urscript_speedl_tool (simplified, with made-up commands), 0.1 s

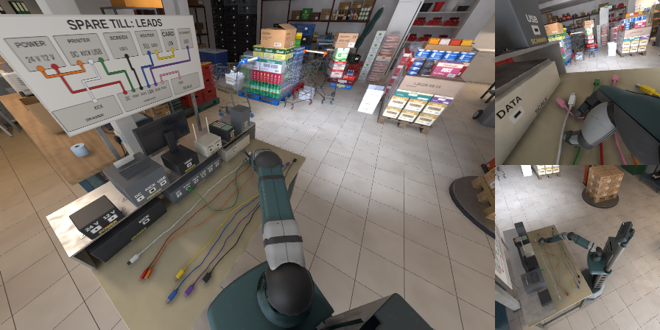R -3 749 895, -59 67 46, 67 8 74, 19, tips 15 23 124, 15 71 126, 6 44 74. Base. Head -28 42. Camera 766, 0 67 74, 100 0 0

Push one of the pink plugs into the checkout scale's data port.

speedl(in_tool([0.000, 0.000, 0.000, 0.00, 0.00, 0.00]), a=5)
rq_move(208)
set_thumb([0.000, 0.000, 0.000])
set_index([0.005, -0.009, -0.010])
set_middle([0.000, 0.000, 0.000])
set_base([0.000, 0.000, 0.00])
set_head([0.00, 0.00])
